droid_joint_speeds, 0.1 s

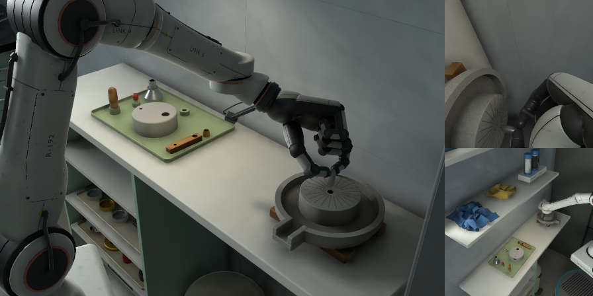R joints -24 14 111 -92 64 33, 646 23 127, 5 -77 -64, 100 6 1, 0, tips 25 52 155, 26 78 157, 9 64 89, -14 61 79, -32 59 72. Torso joints 452. Camera 92 -653 728, 35 77 -53, 91 -42 0

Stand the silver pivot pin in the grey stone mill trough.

[0.00, 0.00, 0.00, 0.00, 0.00, 0.00, 1.00, 0.000, 0.000, 0.000, 0.000, 0.000, 0.000, 0.000, 0.000, 0.014, 0.003, -0.014, 0.015, 0.000, 0.000, 0.010, 0.000]
